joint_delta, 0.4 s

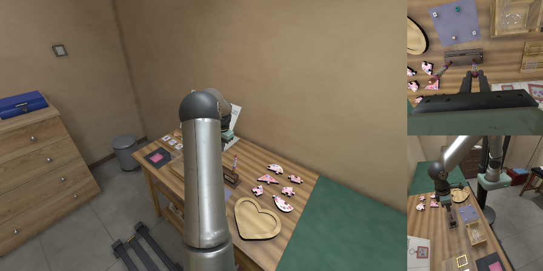R joints 41 39 -22 86 16 58 24, 366 -479 176, 0 0 -100, 100 -2 0, 15. Torso joints 513. Base. Camera -11 84 760, 52 -61 -60, -76 -65 0

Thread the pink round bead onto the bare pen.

R500500500500500500500513
